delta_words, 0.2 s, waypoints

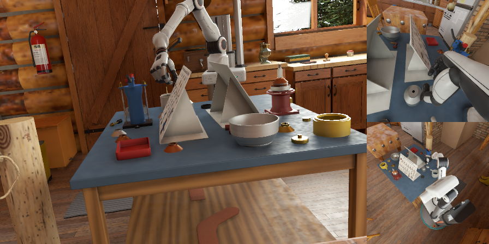R -70 201 1693, 36 92 -16, -41 0 -91, 17, tips 24 39 155, 24 94 157, 9 62 106, -14 57 94, -30 55 85. Base. Camera 1097, -3 23 97, 99 11 0

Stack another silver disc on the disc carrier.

R left 28 down 46 near 4 cw 2t500500500i500500499m500500500r500500499l500500500
